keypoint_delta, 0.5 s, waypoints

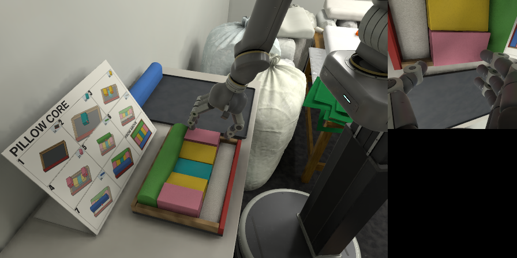R 69 583 670, -31 95 9, -91 -32 25, 95, tips 0 -60 176, 30 58 178, 0 58 178, -30 58 178. Base. Camera 1572, 1 66 75, 100 -2 0

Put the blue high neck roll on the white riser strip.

R499475502505502498496499501t500499500i500500500m500500500r500500500 B500500500
